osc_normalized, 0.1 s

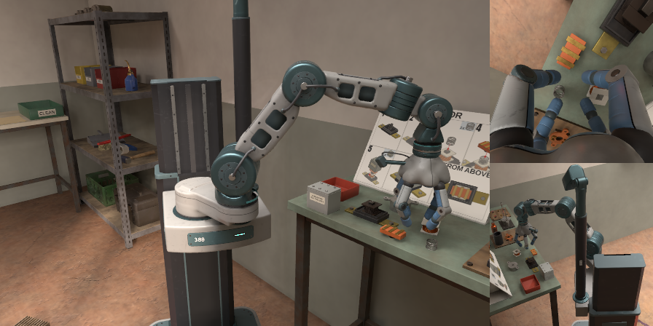R 359 503 64, 1 1 -100, -21 98 1, 52, tips 0 -36 157, 35 0 157, 0 35 158, -35 0 158. Base. Camera 1093 -85 496, -93 20 -32, 22 98 -2

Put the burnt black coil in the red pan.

[-0.144, -0.050, 0.017, -0.006, 0.007, 0.068, 0.35, 0.000, 0.000, 0.000, 0.000, 0.000, 0.000, 0.000, 0.000, 0.000, 0.000, 0.000, 0.000, 0.000, 0.000, 0.000]
